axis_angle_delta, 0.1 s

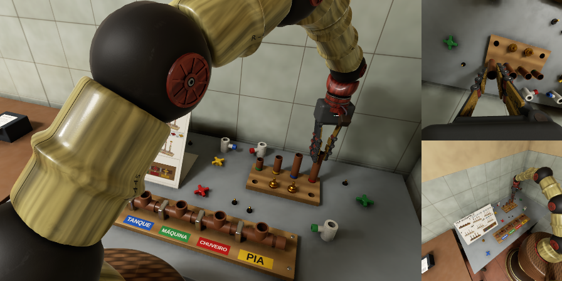R 540 -543 131, -1 1 -100, 8 100 1, 22. Base. Camera -118 -166 638, 82 -4 -57, -4 -100 2

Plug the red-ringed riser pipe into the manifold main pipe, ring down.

position: 0.1 -0.1 1.4; gripper: 0.0
base: 0.0 0.0 0.0
